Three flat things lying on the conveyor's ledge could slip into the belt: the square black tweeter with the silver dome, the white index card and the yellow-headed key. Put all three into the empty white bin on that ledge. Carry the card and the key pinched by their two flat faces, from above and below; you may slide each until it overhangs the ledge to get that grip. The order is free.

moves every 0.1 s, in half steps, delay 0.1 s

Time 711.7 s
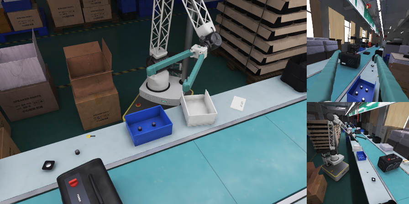C542 R515657457435507424424506565190e524564613

hold
R500504500
R500514500e500514500
R500530500e498532501
R500542500e500542500
R500550500e504544494
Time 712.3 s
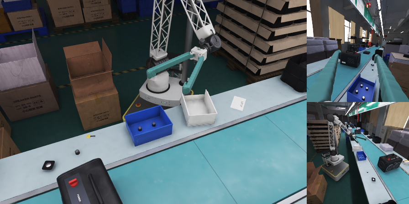C542 R515662457435507424424506565190e524568612

R500550500e504542494
R500546500e503542496
R498542501e500542500
R500540500e497542504
R500540500e497542504
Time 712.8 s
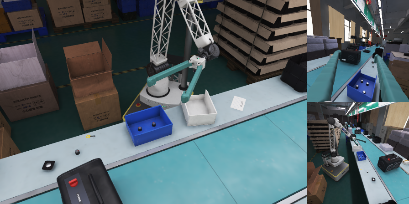C542 R515675457435507424424506565190e525579611

R500540500e499542503
R500540500e498542501
R500540500e498542501
R500536500e495542504
R498524501e493534510
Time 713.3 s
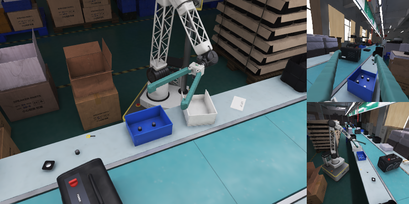C542 R515686457435507424424506565190e524591611

hold
hold
hold
hold
hold
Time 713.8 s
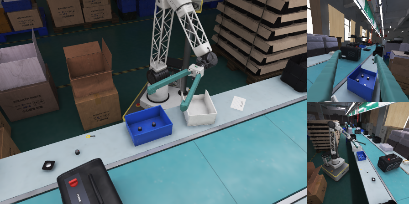C542 R515688457435507424424506565190e524595613

R506502495501496497496
R512506488502492495485
R522510481502484490500
R533514476504476485473
R544514475507472481500
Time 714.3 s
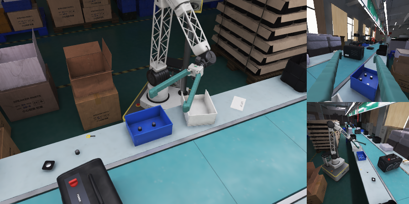C542 R518689453442511419420509559178e521595615

R553516477509470481475
R561516485509468481500
R566516491510466480481
R572516497510466480500
R575514505510466480481
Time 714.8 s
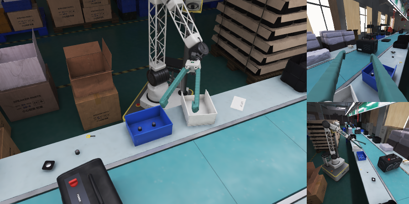C542 R534693449467525409410520538140e510594630

R578514512512466479500
R580512520513466481482
R583510527513468481500
R586508533514468478483
R588502536516468477500
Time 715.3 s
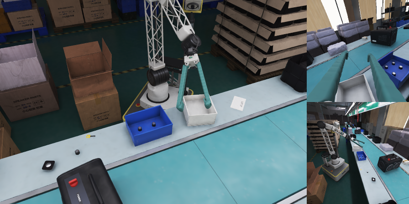C542 R555697453498537407407534515111e500595646

R587498543516470477486
R588494547513470476500
R587488550513470476487
R589490553516470477500
R592490554517470479485
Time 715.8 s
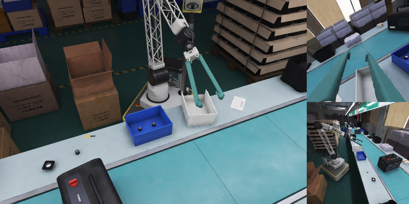C542 R578696465529545415414551498086e496597659

R594498555518468483500
R594504555519468484484
R592512554520468486500
R589520553521468488484
R582530552522468490500
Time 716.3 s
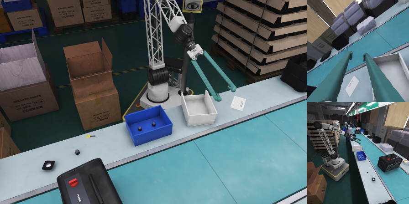C542 R603698479555551434424564486063e498597660

R577536552522468490483
R572542550523468492500
R566546551523468493483
R560552552526468494500
R552552551526470494484
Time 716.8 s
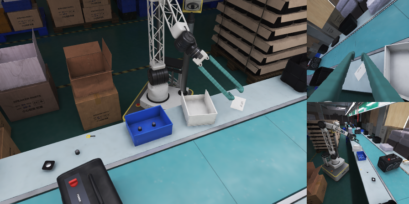C542 R622709493573558463433572481034e505595645

R543556548526470494500
R536558549527470496484
R532558549527472496500
R527556547527472496483
R519554544527474496500
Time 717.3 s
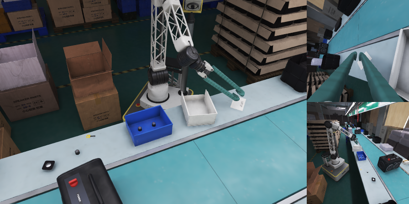C542 R633724506580560495440578483010e514594619

R513548538525478497500
R506534528519484498500
R504522518513488499500
hold
R501502502
